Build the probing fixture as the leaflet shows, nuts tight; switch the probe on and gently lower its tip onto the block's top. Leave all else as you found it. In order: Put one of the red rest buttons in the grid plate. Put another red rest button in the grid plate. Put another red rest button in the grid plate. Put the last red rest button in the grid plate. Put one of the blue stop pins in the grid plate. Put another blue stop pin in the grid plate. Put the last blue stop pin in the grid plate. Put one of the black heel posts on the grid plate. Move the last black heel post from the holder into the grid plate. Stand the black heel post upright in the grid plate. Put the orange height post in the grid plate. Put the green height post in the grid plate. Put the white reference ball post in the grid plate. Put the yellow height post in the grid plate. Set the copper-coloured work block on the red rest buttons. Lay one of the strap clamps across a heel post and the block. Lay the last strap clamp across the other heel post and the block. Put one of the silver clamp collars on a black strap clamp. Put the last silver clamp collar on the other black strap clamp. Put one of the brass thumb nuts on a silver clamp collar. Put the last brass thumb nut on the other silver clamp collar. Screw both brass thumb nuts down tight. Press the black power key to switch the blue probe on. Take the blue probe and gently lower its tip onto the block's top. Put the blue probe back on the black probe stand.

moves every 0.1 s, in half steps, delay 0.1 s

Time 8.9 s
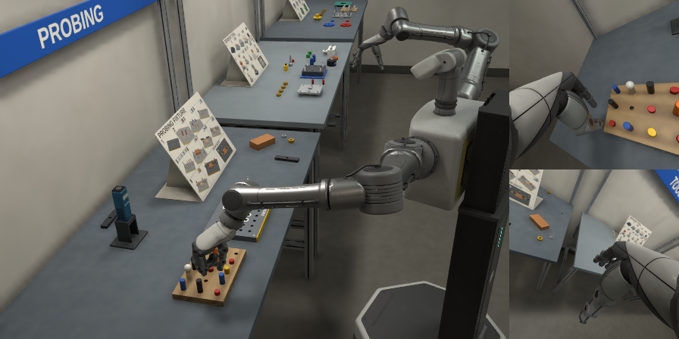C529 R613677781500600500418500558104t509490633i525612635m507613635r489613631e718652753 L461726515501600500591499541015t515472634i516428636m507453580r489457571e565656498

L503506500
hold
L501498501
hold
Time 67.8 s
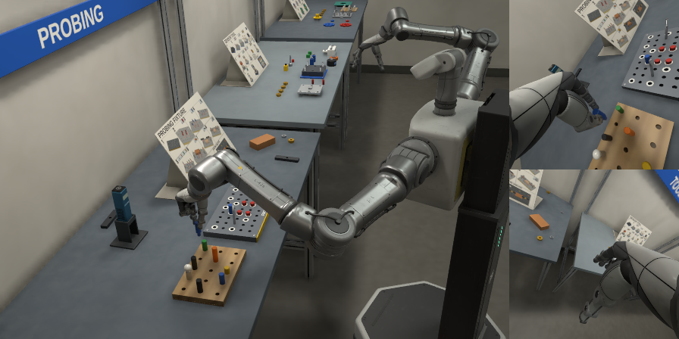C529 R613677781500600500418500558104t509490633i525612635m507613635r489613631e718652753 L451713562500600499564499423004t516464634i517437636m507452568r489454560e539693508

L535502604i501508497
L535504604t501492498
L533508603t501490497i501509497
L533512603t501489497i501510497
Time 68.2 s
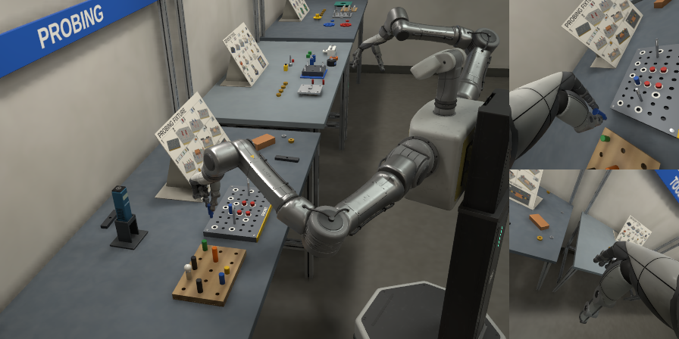C529 R613677781500600500418500558104t509490633i525612635m507613635r489613631e718652753 L458714585500600499564499423004t516465634i517437635m507452568r489454560e534694513

L535514604t501488497
L533518603t501489497i502511497
L532522602t501489497i502511496
L533528600t501490497
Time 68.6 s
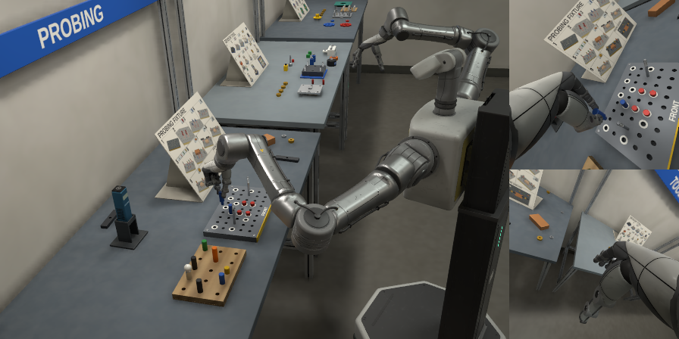C529 R613678781500600500418500558104t509490633i525612635m507613635r489613631e718652753 L465718607500600499564499423004t516464634i517437636m507452568r489454560e527699522

L532534596t501491498i501510497
L528544582t501491497i501509497
L523550567t501489497i502510497
L515548538t501490497i502510497
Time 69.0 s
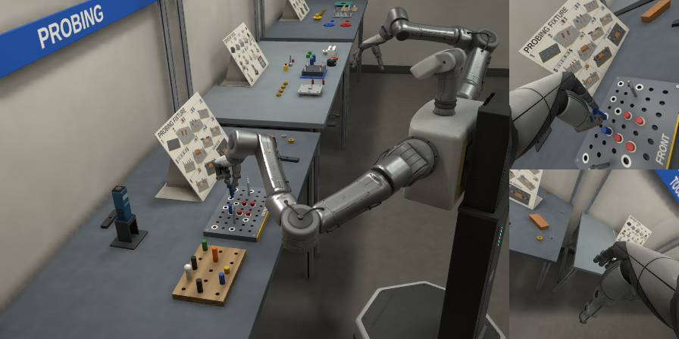C529 R613678781500600500418500558104t509490633i525612635m507613635r489613631e718652753 L471727627500600499564499423004t516464634i517437636m507452568r489454560e521708533

L506538514t501491497
L503522503t501491498i501509497
Lt501491498
Lt501491498
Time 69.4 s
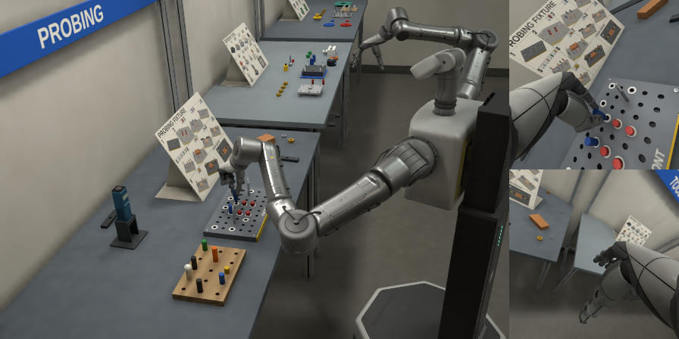C529 R613677781500600500418500558104t509490633i525612635m507613635r489613631e718652753 L472734631500600500563500423004t516464634i518437636m507452568r489454560e521711534

Lt501491497
Lt501492498i501508498
Lt501493498i501507498
Lt501492498r500500501
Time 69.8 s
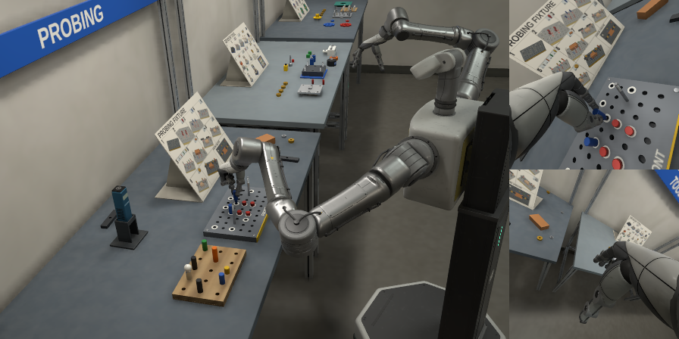C529 R613678781500600500418500558104t509490633i525612635m507613635r489613631e718652753 L472734631500600500563500423004t516464634i517437636m507452568r489454560e521711534

Lt501493498
Lt501494498i501506498m500500501
Lr500500501
L501498496m500500502r500501501
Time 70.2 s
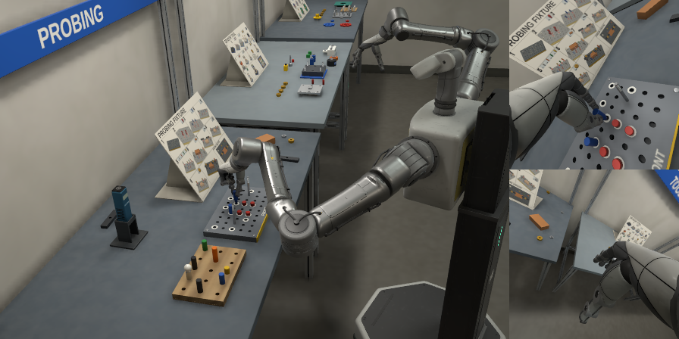C529 R613678781500600500418500558104t509490633i525612635m507613635r489613631e718652753 L472734631500600500563500423004t516465634i518437636m507452569r489454561e521711534

Lt501491498i501509497
Lt501489497i501511496m499500500
L501500499t501488497m500500499r500499499
Lm500500498
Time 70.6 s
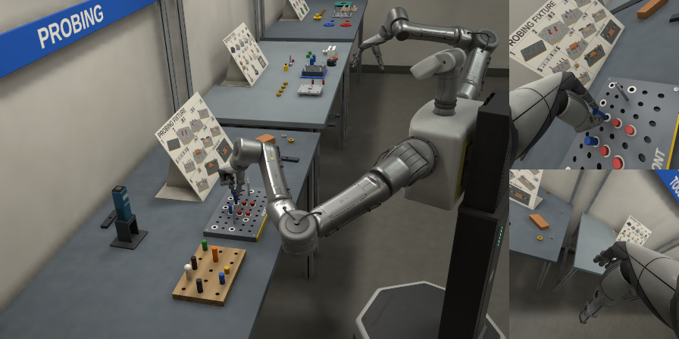C529 R613678781500600500418500558104t509490633i525612635m507613635r489613631e718652753 L472734631500600500563500423004t516464634i517438635m507452569r489454562e521711534

hold
L501498501
L500498506
L500500506
L500502503
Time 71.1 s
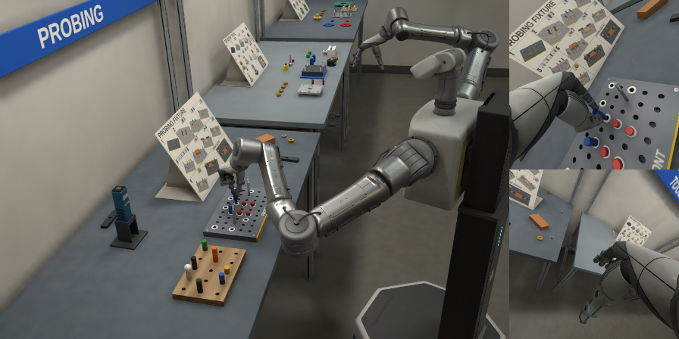C529 R613678781500600500418500558104t509490633i525612635m507613635r489613631e718652753 L472734632500600500563500423004t516464634i517437635m507452568r489453561e521712535

L501504499t501490497r500500499
L501506499
L501510499
L501516499
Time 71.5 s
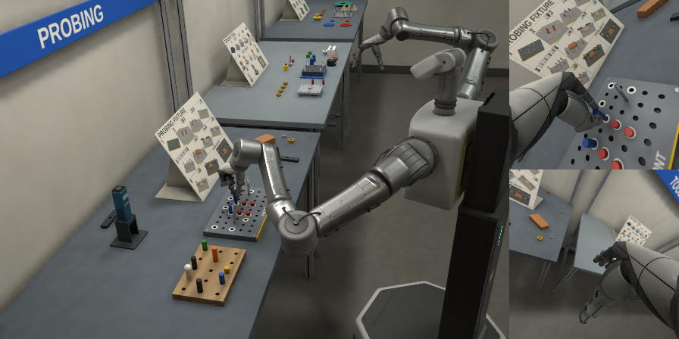C529 R613678781500600500418500558104t509490633i525612635m507613635r489613631e718652753 L472735632500600500563500423004t516464634i517437635m507452568r489453560e521713535

L501516499t501494499i501505499
L501510499t500499500i500499500
Lt500501500
L501500499
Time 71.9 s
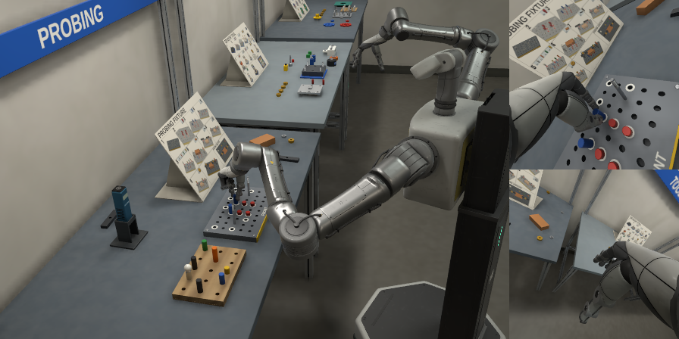C529 R613678781500600500418500558104t509490633i525612635m507613635r489613631e718652753 L472738632500600500563500423005t516465634i517436636m507452568r489453560e522714535

Lt500501500i500499500
Lt500501500
Lt499503500i499496500
Li499497500
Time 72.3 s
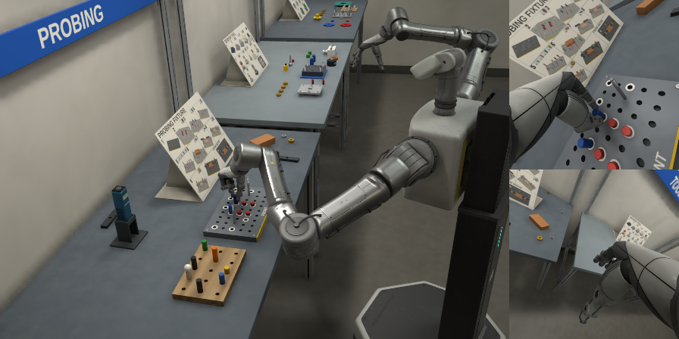C529 R613678781500600500418500558104t509490633i525612635m507613635r489613631e718652753 L472739632500600500563500423007t516467634i517435636m507452568r489453560e522714535

Lm500500502r500501502
Lt500499500i500498500m500502504r500502505
Lm500501508r500501506
L501488499t500501500i500497500m500500505r500501506
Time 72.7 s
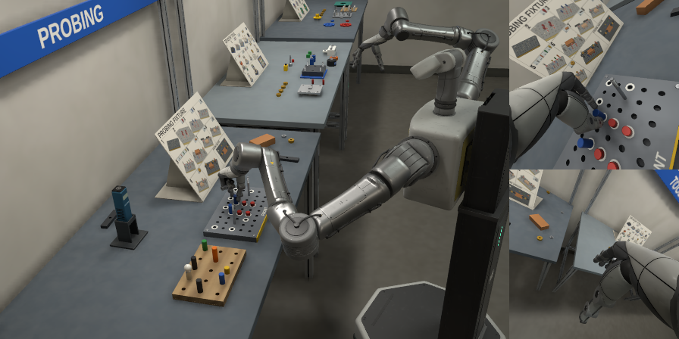C529 R613678781500600500418500558104t509490633i525612635m507613635r489613631e718652753 L472739632500600500563500423010t515469634i516431636m507453571r489455563e522714535

L501470499t500503500i500496500m500500503r500501506
L502452489m500500502r500501505
L500436470r500501503
L499436448m499500502
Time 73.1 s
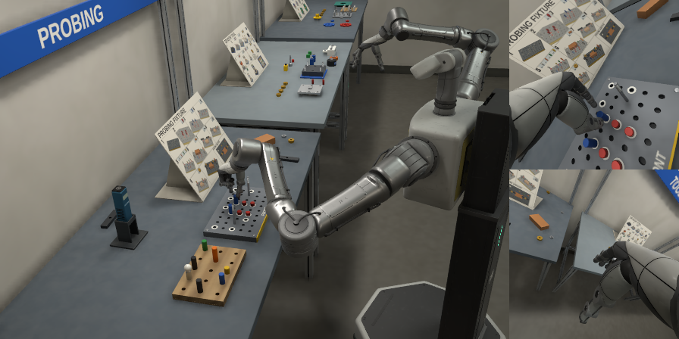C529 R613678781500600500418500558104t509490633i525612635m507613635r489613631e718652753 L472731630500600500563500423014t515471634i517427636m507453576r489456570e521709533

L498446422m499500502
L497460405m500500502
L495472398m500500502
L495484395m500500502e552466434
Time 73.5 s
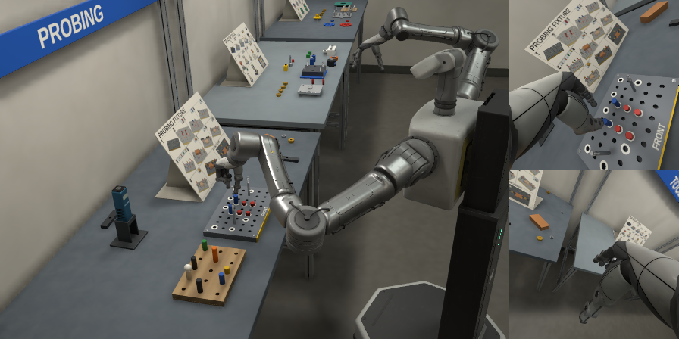C529 R613677781500600500418500558104t509490633i525612635m507613635r489613631e718652753 L471721613500600500563500423015t515471634i517427636m507453578r489457571e530698518

L495490395e554480441
L495494395
L495498395m500499501
L495502395
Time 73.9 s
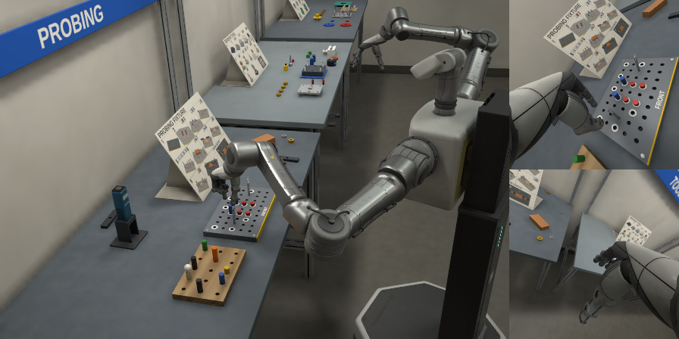C529 R613677781500600500418500558104t509490633i525612635m507613635r489613631e718652753 L469719590499600501563501423015t515471634i517427636m507454580r489457571e542696506

L496506394
L496508394
L495510395
L495514395
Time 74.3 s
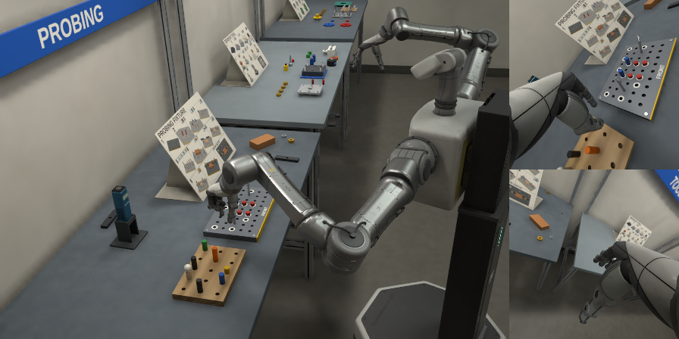C529 R613677781500600500418500558104t509490633i525612635m507613635r489613631e718652753 L468720567500600501563501423015t515471634i517427636m507453580r489457571e551702500

L495516395
L495520395
L496522397
L497526402
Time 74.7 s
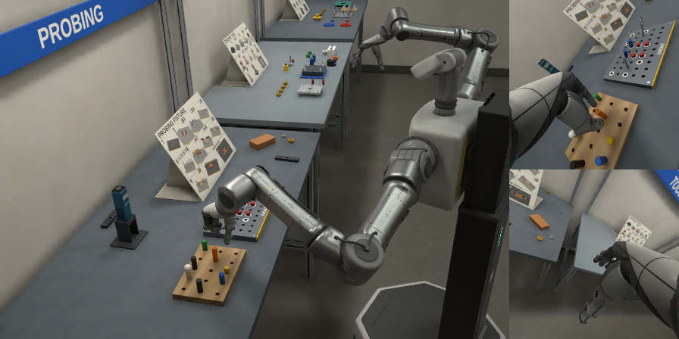C529 R613677781500600500418500558104t509490633i525612635m507613635r489613631e718652753 L467724545500600501563501423015t515471634i517427636m507453580r489457571e557707497

L497532414
L498536439
L500538467
L501528490
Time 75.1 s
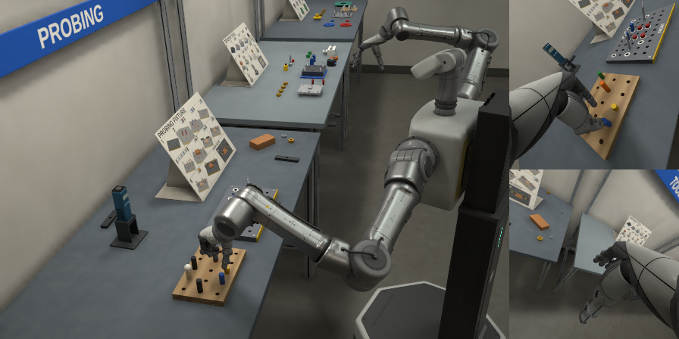C529 R613677781500600500418500558104t509490633i525612635m507613635r489613631e718652753 L466731529500600501563500423015t515471634i517427636m507453580r489457571e560711496

L501512499
L503502500
hold
hold
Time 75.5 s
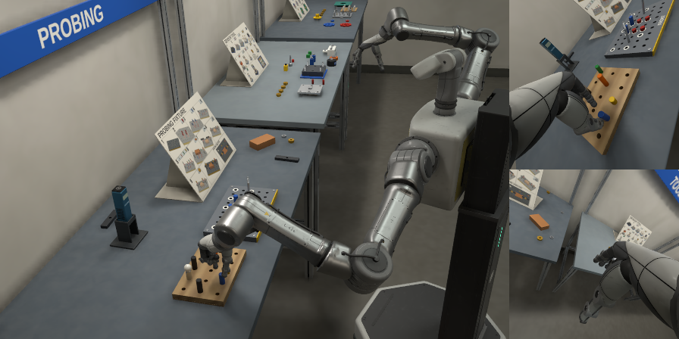C529 R613677781500600500418500558104t509490633i525612635m507613635r489613631e718652753 L466733528500600500563500423015t515471634i517427636m507453580r489457571e560712496

hold
L503508500
L503516500
L503518500
L503516500t500498500i499503500
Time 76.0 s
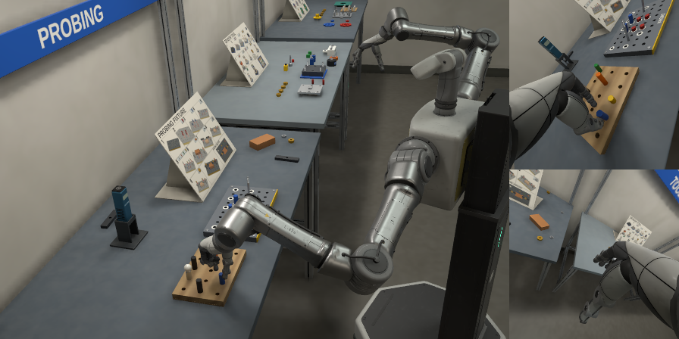C529 R613677781500600500418500558104t509490633i525612635m507613635r489613631e718652753 L466736528500600500563500423015t515471634i517427636m507453580r489457571e561713496

L503512500t501495500i500506500
Lt501495500i500506500
L503500500t501495500i501507500
Lt501495500i501505500
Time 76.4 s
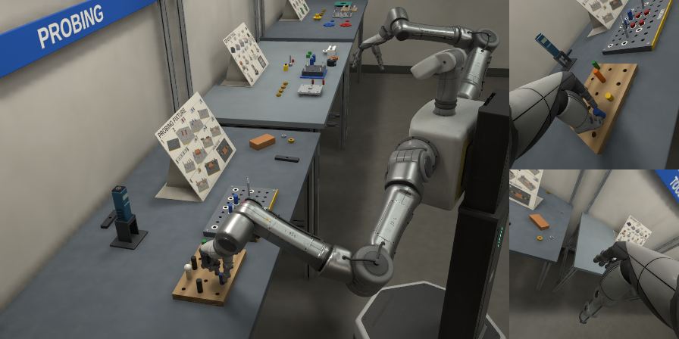C529 R613677781500600500418500558104t509490633i525612635m507613635r489613631e718652753 L466739528500600500563500423008t516467634i517432636m507453580r489457571e562714496

Lt500498499i500504499
Lt501494498i501507497m500500498r500500499
Lt501490497i502511496m500500496r500500497
Lt501488497i502511497
